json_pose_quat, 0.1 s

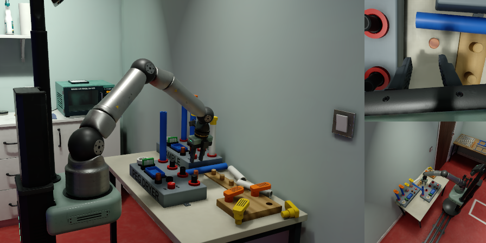R 599 230 110, -4 23 -97, 99 14 0, 42. Base. Camera -239 -1198 662, 46 86 -22, 89 -47 2
{"arm": {"position": [0.599, 0.230, 0.110], "rotation": [0.090, -0.650, -0.751, -0.075], "gripper": 0.042}, "base": [0.000, 0.000, 0.000]}

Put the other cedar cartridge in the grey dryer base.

{"arm": {"position": [0.609, 0.256, 0.095], "rotation": [0.026, -0.654, -0.756, -0.026]}}
